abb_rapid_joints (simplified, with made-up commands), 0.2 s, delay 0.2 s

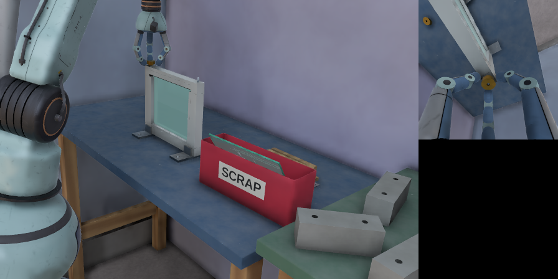R joints -50 18 80 -9 74 -85, 346 384 240, 0 1 -100, -73 69 1, 34, tips 0 -25 146, 22 12 146, -21 12 147. Torso joints 146. Base. Camera -85 -907 512, 42 83 -36, 90 -43 5
MoveAbsJ [-49.7,18.3,80.3,-8.8,73.8,-85.2], v10, fine, tool0;
g_MoveTo 33.5;
Set_thumb [0.0,-25.0,146.2];
Set_index [21.9,12.1,146.4];
Set_middle [-21.0,12.2,146.7];
Set_torso [145.9];
Set_base [0.0,0.0,0.0];

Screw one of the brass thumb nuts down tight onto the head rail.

MoveAbsJ [-49.8,18.4,80.1,-9.1,73.9,-140.0], v10, fine, tool0;
g_MoveTo 28.6;
Set_thumb [0.0,-21.0,146.2];
Set_index [17.9,10.1,146.4];
Set_middle [-16.0,9.2,146.7];
